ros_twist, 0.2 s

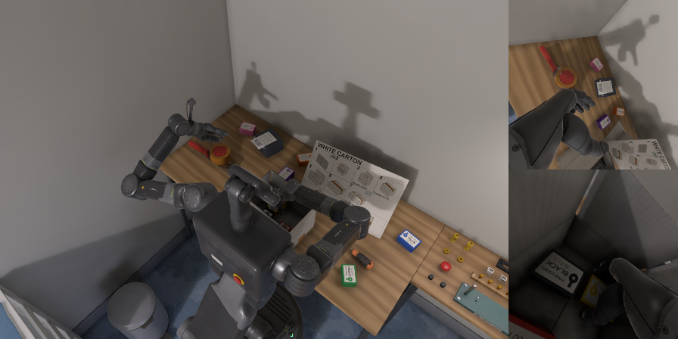R 330 145 835, 0 -11 -99, 4 99 -11, 66, tips 15 6 125, 21 88 126, 4 87 125, -12 88 122, -27 88 110. L 337 432 1134, 59 -73 -36, -37 -64 68, 76, tips 15 -1 124, 21 -92 125, 4 -92 125, -12 -93 122, -27 -94 107. Base. Camera -384 -428 2273, 45 43 -78, 66 -75 -3

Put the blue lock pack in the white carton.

right_twist: {linear: {x: -0.008, y: 0.002, z: 0.196}, angular: {x: 0.00, y: 0.00, z: 0.00}}
right_gripper: {position: 0.068}
right_thumb: {thumb_x: -0.001, thumb_y: -0.006, thumb_z: 0.000}
right_index: {index_x: 0.000, index_y: 0.006, index_z: 0.000}
right_middle: {middle_x: 0.000, middle_y: 0.007, middle_z: 0.000}
right_ring: {ring_x: 0.000, ring_y: 0.007, ring_z: 0.000}
right_little: {little_x: 0.000, little_y: 0.000, little_z: 0.000}
left_twist: {linear: {x: 0.002, y: 0.000, z: -0.001}, angular: {x: 0.00, y: 0.00, z: 0.00}}
left_gripper: {position: 0.076}
left_thumb: {thumb_x: 0.000, thumb_y: 0.000, thumb_z: 0.000}
left_index: {index_x: 0.000, index_y: 0.000, index_z: 0.000}
left_middle: {middle_x: 0.000, middle_y: 0.000, middle_z: 0.000}
left_ring: {ring_x: 0.000, ring_y: 0.000, ring_z: 0.000}
left_little: {little_x: 0.000, little_y: 0.000, little_z: 0.000}
cmd_vel: {linear: {x: 0.000, y: 0.000}, angular: {z: 0.00}}
